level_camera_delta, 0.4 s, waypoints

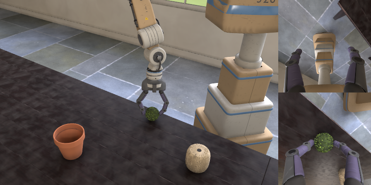R 60 631 822, 0 99 -17, 100 0 1, 51, tips 0 -37 146, 0 31 146. L 591 340 808, 0 100 0, -98 0 -19, 126, tips 0 75 146, 0 -74 147. Camera 667, 0 55 84, 100 -1 0

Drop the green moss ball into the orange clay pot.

R487472492494507502483t500507499i500492498 L500500500500500500500
